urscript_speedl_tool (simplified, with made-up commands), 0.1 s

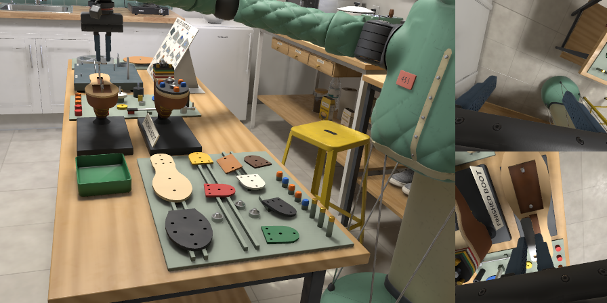R -340 263 1273, 0 100 0, -95 0 -30, 15. L 415 149 462, 0 100 0, -45 0 89, 110. Base. Camera 1306, 3 39 92, 100 -7 0

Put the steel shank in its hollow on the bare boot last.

right: speedl(in_tool([-0.037, 0.021, 0.033, 0.00, 0.00, 0.00]), a=5)
right: rq_move(234)
left: speedl(in_tool([0.000, 0.000, 0.000, 0.00, 0.00, 0.00]), a=5)
left: rq_move(0)
set_base([0.000, 0.000, 0.00])
